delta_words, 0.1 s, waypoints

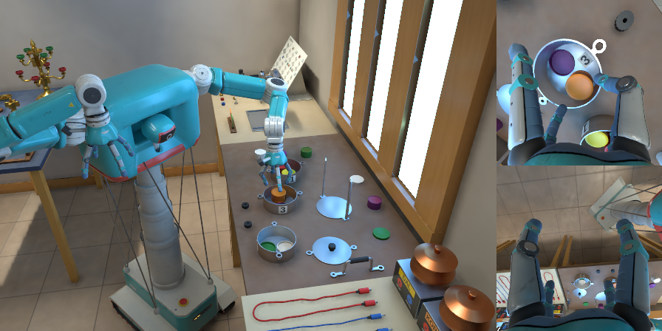R -400 599 963, 0 100 0, 67 0 74, 126, tips 0 -73 123, 72 0 123, 0 72 123, -72 0 123. L 81 897 1282, 3 98 -22, -99 0 -11, 61, tips 0 37 123, 88 0 115, 0 -38 123, -89 0 114. Base. Camera 1761, -1 54 84, 100 3 0

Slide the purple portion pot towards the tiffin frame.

R right 0 tipaway 0 L left 11 up 5 away 10 tipaway 0 open 1t500500500i509500492m500500499r494500495 B500500500
